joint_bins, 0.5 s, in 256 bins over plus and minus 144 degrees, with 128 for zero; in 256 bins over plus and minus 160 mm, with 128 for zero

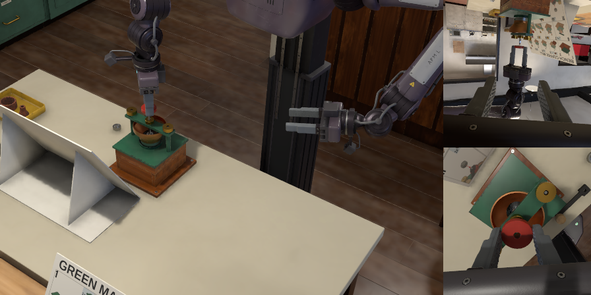R joints 110 21 -119 100 -66 14 26, 468 -77 212, 0 0 -100, -62 -78 0, 39. L joints 52 107 -120 125 24 50 44, 281 243 229, 48 -87 -12, 88 48 0, 53. Torso joints 814. Base. Camera 1402 938 1200, -60 -49 -63, -65 76 3

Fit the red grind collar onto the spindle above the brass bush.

127 128 127 127 129 127 128 70 128 128 128 128 128 128 128 122 128 128 128 128
